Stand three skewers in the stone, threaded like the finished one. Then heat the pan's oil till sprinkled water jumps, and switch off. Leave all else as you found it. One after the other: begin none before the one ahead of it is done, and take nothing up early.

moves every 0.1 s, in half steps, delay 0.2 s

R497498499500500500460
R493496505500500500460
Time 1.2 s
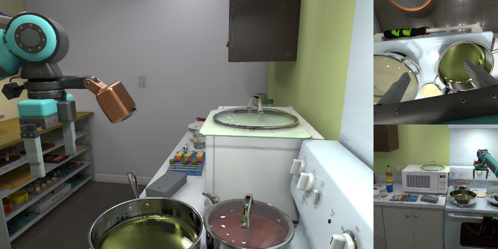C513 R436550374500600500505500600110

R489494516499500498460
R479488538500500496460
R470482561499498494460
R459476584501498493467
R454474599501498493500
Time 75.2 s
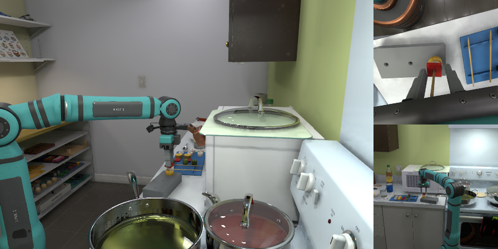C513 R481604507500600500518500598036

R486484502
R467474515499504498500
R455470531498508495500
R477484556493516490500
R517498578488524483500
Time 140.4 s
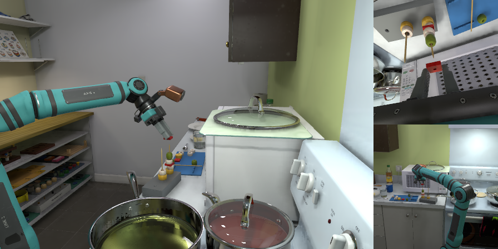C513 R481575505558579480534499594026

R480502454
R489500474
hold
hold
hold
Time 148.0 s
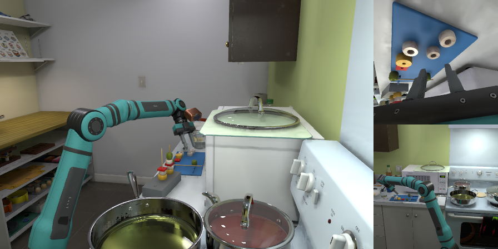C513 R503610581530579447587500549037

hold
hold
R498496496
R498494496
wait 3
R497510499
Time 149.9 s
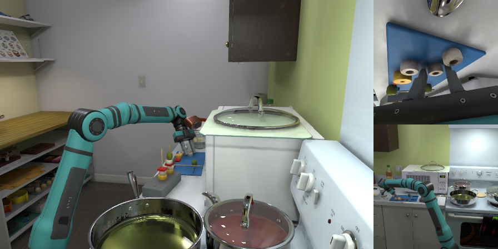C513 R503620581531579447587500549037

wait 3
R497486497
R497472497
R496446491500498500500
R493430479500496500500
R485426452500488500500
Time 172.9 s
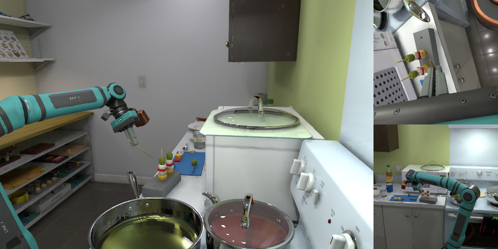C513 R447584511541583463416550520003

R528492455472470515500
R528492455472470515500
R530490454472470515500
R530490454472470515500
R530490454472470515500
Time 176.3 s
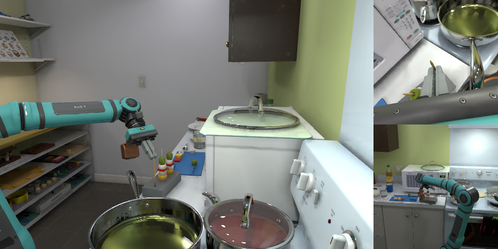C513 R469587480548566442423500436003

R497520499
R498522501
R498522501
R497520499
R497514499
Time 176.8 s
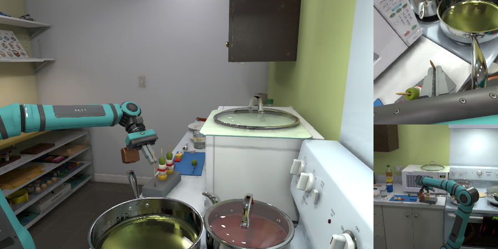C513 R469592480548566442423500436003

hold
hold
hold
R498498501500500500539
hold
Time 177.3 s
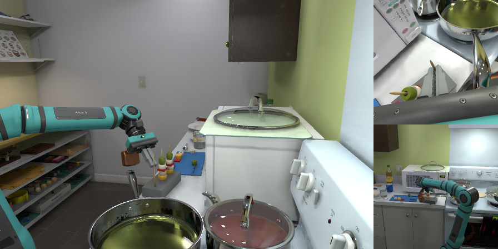C513 R469594480548566442423500436003

hold
hold
hold
R492490506
R485480515
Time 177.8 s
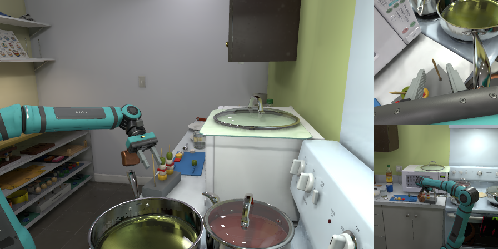C513 R469594480548566442423500436042

R474464531502502499500
R471458543506504499500
R479468557514512498500
R494486562523520498500
R510502566530526498500
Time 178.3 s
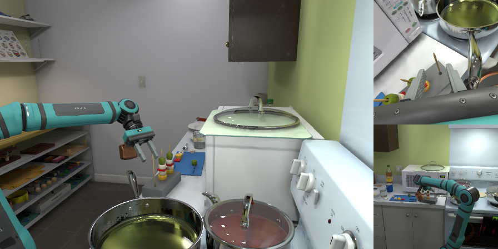C513 R465588487547568444421503438042

R514506566533528496500
R514506566535528495500
R514506566536528497500
R516508565536528497500
R517506567536528497500
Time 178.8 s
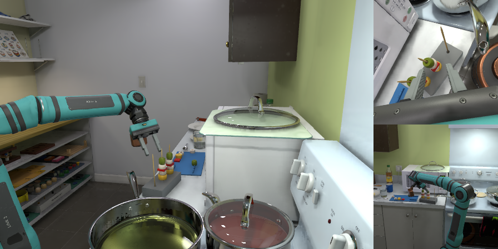C513 R468589502537580453410518459042

R517506567535528495500
R515506568535528495500
R517508567535528495500
R517508567535528495500
R517510567536528497500
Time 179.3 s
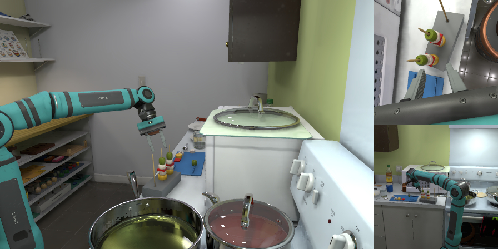C513 R472591518531590469405528487042

R517512567536528497500
R517514567536528497500
R519516568535528495500
R519518568535528495500
R519520568535528495500
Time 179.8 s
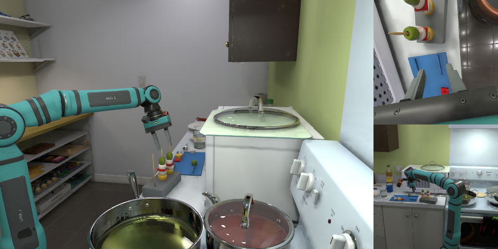C513 R476595534528595488406530516042

R518522566535528495500
R519524568535528495500
R519524568536528497500
R519524568536528497500
R518524566535526495500
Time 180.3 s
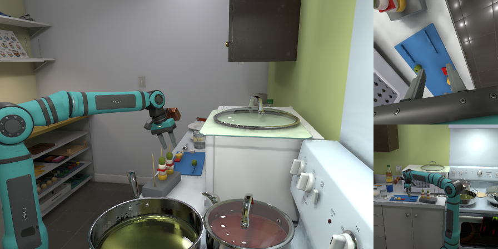C513 R481600549530595507414524544042

R518524566535528495500
R519522568537528495500
R519522568535528495500
R519520564533526496500
R516518556531524497500
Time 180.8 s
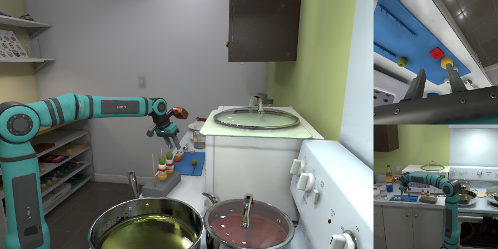C513 R485605563535591523425512565042

R512512543525518498500
R508508527516512497500
R503502512
hold
hold
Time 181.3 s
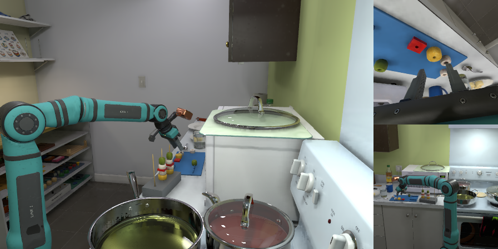C513 R489609574542584534436500577042

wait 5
R498508496
R499522498
R499538498
R500544500
R498538501
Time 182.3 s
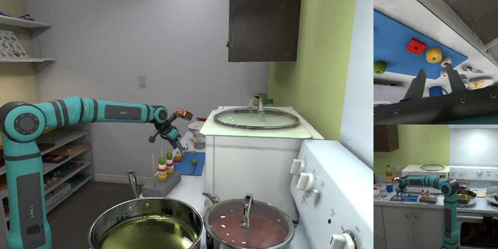C513 R489612574542584534436500577042

R497528499
R497512499
hold
hold
hold
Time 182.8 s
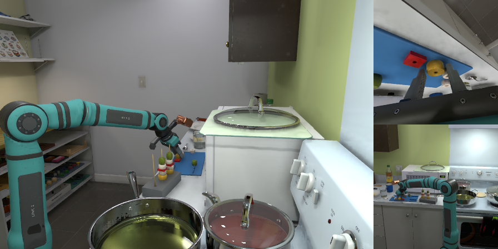C513 R489619574542584534436500577042

R499498498502500499488
hold
hold
hold
hold
hold
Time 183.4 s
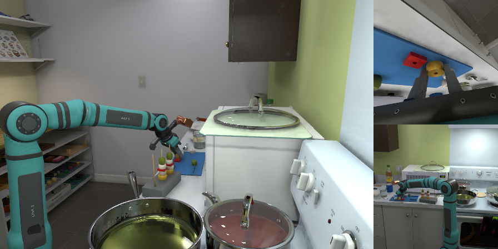C513 R489619574542584535436500577033

R497484499500500500494
R497470497
R496444491
R493428479500502500500
R490416454500504500500
R483416427500508500500
R480418406500508500500
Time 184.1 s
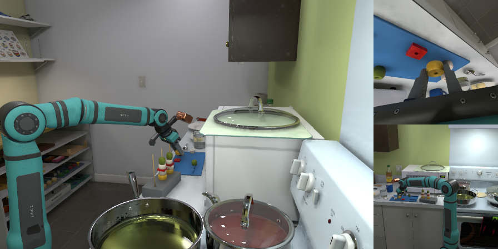C513 R488610573542584535437500577032

R478420396499510498500
R477422394499510498500
R476424392500510500500
R475428389500510500500
R476434386498510501500
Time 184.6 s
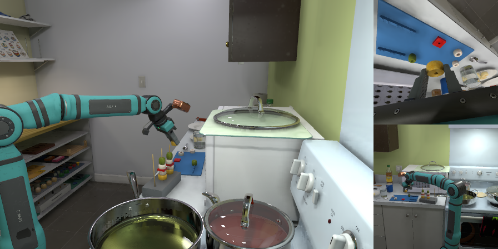C513 R484593552544584532442500582032

R476442382497510499500
R474448378497512499500
R473458376500512500500
R473466374500512500500
R472474372500512500500
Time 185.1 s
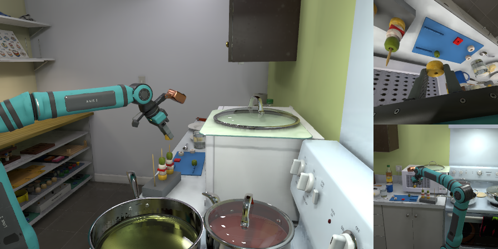C513 R479579526547584528449500586032

R472480372497512499500
R473484376497512499500
R475488384498510501500
R478494396
R481500412498504501500
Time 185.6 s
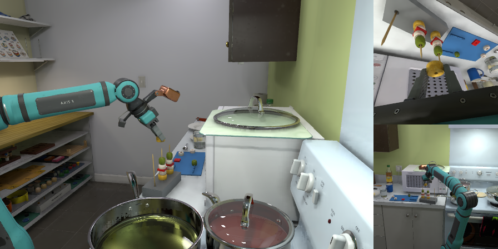C513 R474574498549584524456500590032

R486502434
R489502455
R493500475
hold
R499500498
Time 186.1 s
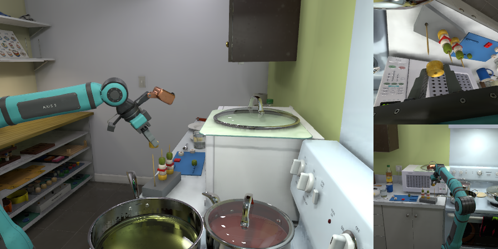C513 R470574481549584523458500591032

hold
hold
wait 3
R499498503
hold
hold
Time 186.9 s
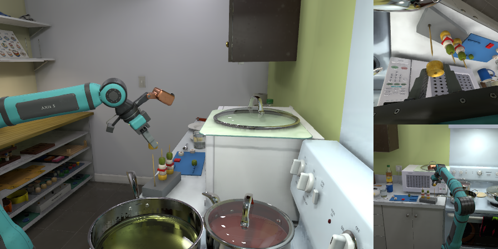C513 R470574481549584523459500591032

hold
R497506497
R496516495
R495522493
R496524495
R497522497
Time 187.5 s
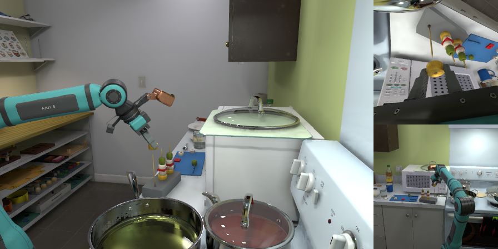C513 R470576480549584523459500591032

R496520500
R497518499
R497516499
R497518499
R498518501
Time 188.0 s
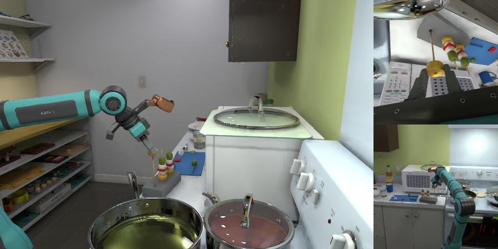C513 R470581480549584523459500591032

hold
R500508500
hold
hold
R500514500
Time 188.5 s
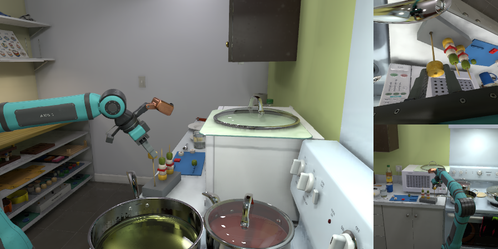C513 R469583480550584523459500591032

R501526502
R501540502
R501546502
R501548502
R501548502
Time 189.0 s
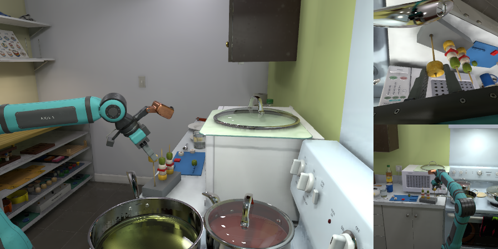C513 R469588480550584523459500591032

R502550504
R501550502
R502550504
R501550502
R502550504
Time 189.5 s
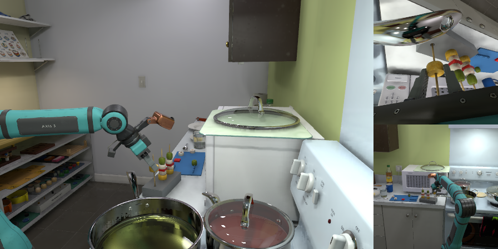C513 R470598480550584523459500591032

R499550503
R499550503
R501548502
R501540502
R501532502
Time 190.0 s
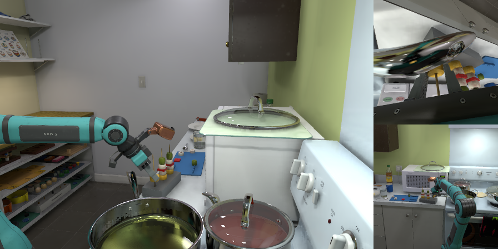C513 R470608481550584523459500591032

R498520501
R500512500
hold
hold
hold
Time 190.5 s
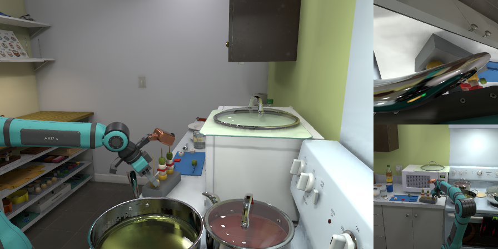C513 R470612481550584523459500591032

R501502502500500500510
R501498502500500500507
R500490500
R498474501
R497450499
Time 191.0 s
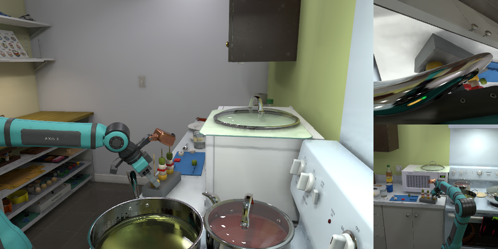C513 R470612481550584523459500591039

R498424501
R498400501
R498386501
R500380500
R500382504
